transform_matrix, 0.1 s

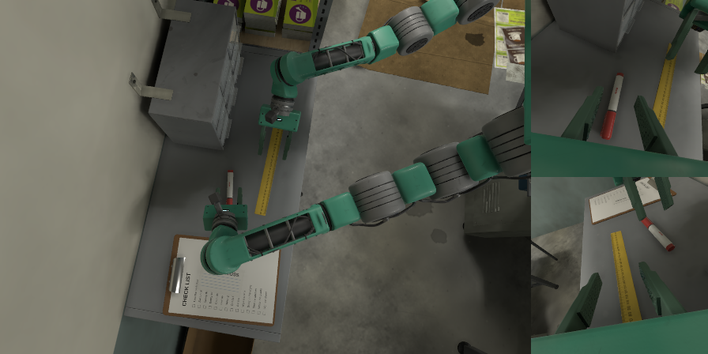R 486 255 1159, 4 83 -56, 100 -4 0, 62. L 592 380 1158, 13 -72 -68, -98 -18 0, 52. Base. Camera 470 515 2102, 3 -20 -98, -99 -16 1
right matrix: 0.023 0.999 0.035 0.486 0.560 -0.042 0.827 0.255 0.828 0.001 -0.561 1.159; gripper: 0.062
left matrix: 0.119 -0.984 0.131 0.592 -0.670 -0.177 -0.721 0.380 0.732 -0.002 -0.681 1.158; gripper: 0.052
base: 0.000 0.000 0.000

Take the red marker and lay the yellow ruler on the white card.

right matrix: 0.022 0.999 0.035 0.486 0.562 -0.041 0.826 0.264 0.827 0.001 -0.563 1.149
left matrix: 0.117 -0.985 0.128 0.594 -0.671 -0.173 -0.721 0.370 0.732 -0.002 -0.681 1.148
